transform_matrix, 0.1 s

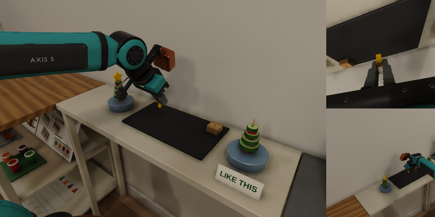R 461 -142 111, 53 -13 -84, 26 97 1, 11. Camera -76 -454 429, 76 43 -49, 48 -87 -3
matrix: -0.806 0.262 0.530 0.461 0.226 0.965 -0.132 -0.142 -0.546 0.013 -0.838 0.111; gripper: 0.011

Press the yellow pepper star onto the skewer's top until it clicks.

matrix: -0.765 0.409 0.497 0.454 0.346 0.912 -0.218 -0.216 -0.543 0.005 -0.840 0.128; gripper: 0.000
